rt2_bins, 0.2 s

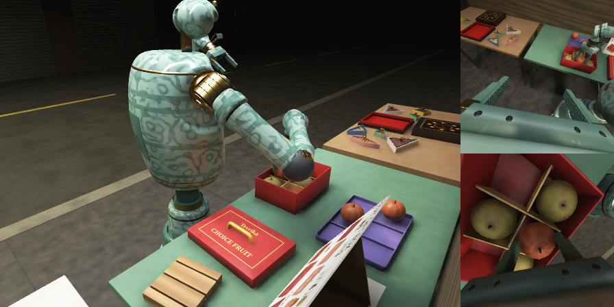R 356 -178 92, -6 14 -99, -91 39 11, 70. L 367 363 418, 51 -58 -63, -82 -56 -13, 110. Base. Camera -275 -1036 637, 38 83 -41, 91 -42 -1

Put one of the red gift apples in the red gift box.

0 131 129 128 128 128 128 105 128 128 128 128 128 128 0 128 128 128
